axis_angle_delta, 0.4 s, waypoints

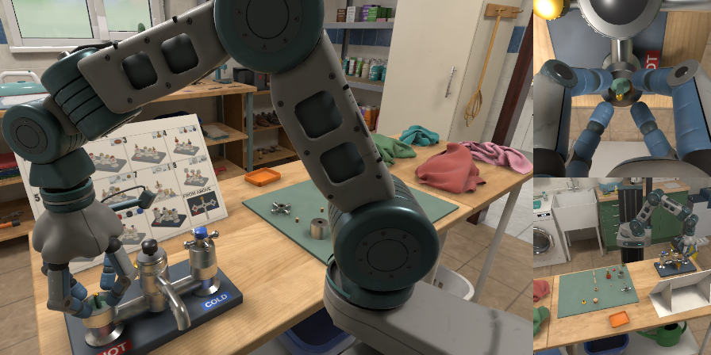R 357 455 108, 0 0 -100, -90 44 0, 35, tips 0 -27 157, 27 0 157, 0 27 157, -27 0 157. Base. Camera -80 326 478, 87 -28 -41, -30 -95 2

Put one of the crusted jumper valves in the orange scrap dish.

position: 0.0 0.0 0.0; gripper: 2.0; thumb: 0.0 0.7 0.0; index: -0.7 0.0 0.0; middle: 0.0 -0.9 0.0; ring: 0.9 0.0 0.0
